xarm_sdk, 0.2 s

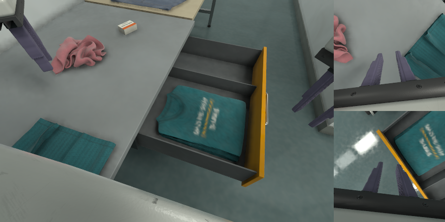R 440 -226 301, 0 0 -100, 74 68 0, 35. L 392 439 332, -1 0 -100, -73 -68 0, 34. Base. Head 17 54. Camera 142 21 612, 55 17 -82, 29 -96 0
right.set_servo_cartesian([440.2, -226.4, 301.4, 179.9, 0.0, 132.6])
right.set_gripper_position(229)
left.set_servo_cartesian([392.2, 439.2, 331.9, 179.8, 0.5, -47.3])
left.set_gripper_position(225)
base.move(0.0, 0.0, 0.0)
head.move(17.1, 54.5)

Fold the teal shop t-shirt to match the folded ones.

right.set_servo_cartesian([438.6, -226.0, 302.6, 179.9, 0.1, 132.6])
left.set_servo_cartesian([390.6, 439.5, 332.6, 179.9, 0.3, -47.3])
base.move(-23.1, -0.5, 3.2)
